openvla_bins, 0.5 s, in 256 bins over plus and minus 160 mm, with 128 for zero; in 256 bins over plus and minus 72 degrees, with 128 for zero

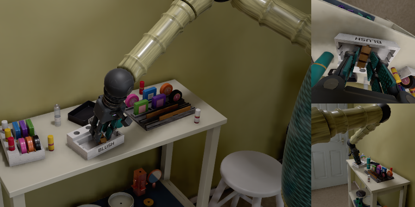R -176 91 1541, -31 65 69, -80 22 -56, 31. Base. Camera 953, 6 -85 -52

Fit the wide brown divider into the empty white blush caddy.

126 133 133 128 128 128 70 128 128 128
